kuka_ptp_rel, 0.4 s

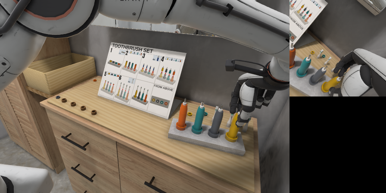R joints 73 44 62 20 70 -96, 396 -662 140, 3 0 -100, 97 -22 3, 46, tips 21 33 176, 34 100 178, 9 100 178, -14 57 92, -30 56 82. Torso joints 520. Camera -77 -392 455, 87 9 -49, 11 -99 2

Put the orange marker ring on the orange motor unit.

PTP_REL {A1 0.05, A2 -1.37, A3 -5.22, A4 -4.49, A5 6.97, A6 2.54}
GRIP(46.4)
SET_ring({ring_x 0.1, ring_y 0.0, ring_z 1.1})
SET_little({little_x -0.9, little_y 0.1, little_z 1.9})
